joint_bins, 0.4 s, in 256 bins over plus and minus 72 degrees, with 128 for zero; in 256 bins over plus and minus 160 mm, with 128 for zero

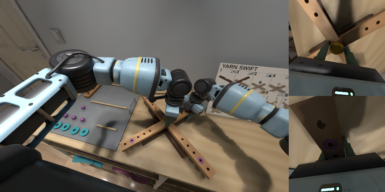R joints 105 25 -85 71 94 -85 -88, 573 -127 22, -16 18 -97, -73 -68 0, 40. L joints 125 8 -101 89 98 -80 169, 480 -27 97, 0 0 -100, 100 -2 0, 50. Torso joints 401. Base. Head 14 43. Camera 197 20 491, 71 17 -68, 24 -97 0

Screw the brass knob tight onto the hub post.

128 128 128 128 128 128 128 88 128 128 128 128 128 128 128 110 128 128 128 128 128 128
